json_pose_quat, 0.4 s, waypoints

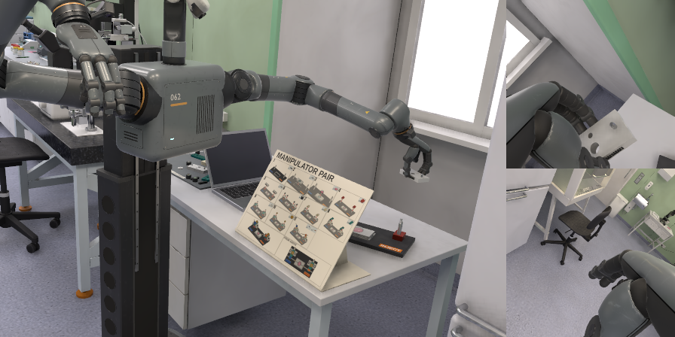R 336 -448 531, 0 1 -100, 98 -19 0, 96, tips 17 -13 122, 29 106 123, 6 107 125, -18 107 121. L 559 593 230, -1 1 -100, -51 -86 0, 39, tips 17 -19 124, 26 -74 125, 6 -74 125, -14 -42 56. Base. Camera 1092 -984 715, -57 76 -31, 78 62 7
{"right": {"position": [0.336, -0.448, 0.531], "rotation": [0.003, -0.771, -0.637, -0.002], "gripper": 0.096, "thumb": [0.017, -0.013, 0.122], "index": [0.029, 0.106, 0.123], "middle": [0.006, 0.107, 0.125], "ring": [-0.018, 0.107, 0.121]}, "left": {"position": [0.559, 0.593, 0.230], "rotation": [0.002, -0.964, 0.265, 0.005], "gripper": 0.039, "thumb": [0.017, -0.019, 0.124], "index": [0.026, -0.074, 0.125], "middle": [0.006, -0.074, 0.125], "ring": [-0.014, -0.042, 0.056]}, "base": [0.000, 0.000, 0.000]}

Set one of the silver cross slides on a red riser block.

{"right": {"position": [0.337, -0.447, 0.532], "rotation": [0.002, -0.771, -0.637, -0.001], "index": [0.029, 0.106, 0.124]}, "left": {"position": [0.558, 0.595, 0.230], "rotation": [0.002, -0.964, 0.265, 0.004], "gripper": 0.024, "thumb": [0.019, -0.039, 0.120], "index": [0.025, -0.064, 0.123], "middle": [0.006, -0.064, 0.122], "ring": [-0.013, -0.042, 0.057]}, "base": [0.000, 0.000, -0.049]}
